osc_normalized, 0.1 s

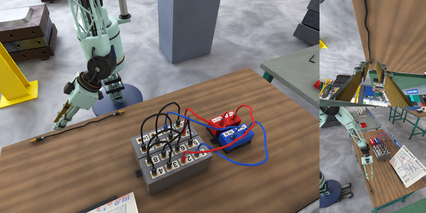R 720 -322 96, -9 -71 -70, 99 -13 1, 30. Base. Camera 1355 -116 721, -63 26 -73, 41 91 -3

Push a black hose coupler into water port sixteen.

[-0.044, -0.082, -0.038, -0.062, -0.002, 0.052, 0.66, 0.000, 0.000, 0.000]
